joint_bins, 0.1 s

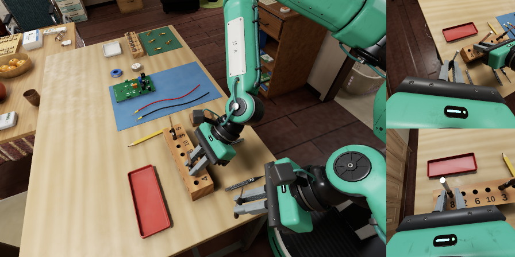R joints -58 142 41 122 41 -49 103, 622 -193 86, 70 7 -71, 10 -100 -1, 21. L joints 111 22 -108 120 -125 61 -94, 563 -37 160, 63 -31 -71, -45 -89 0, 11. Torso joints 579. Camera 670 88 583, -14 -63 -77, -95 31 -8

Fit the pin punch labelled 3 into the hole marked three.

128 128 128 129 128 128 128 61 128 128 128 128 128 128 128 0 128
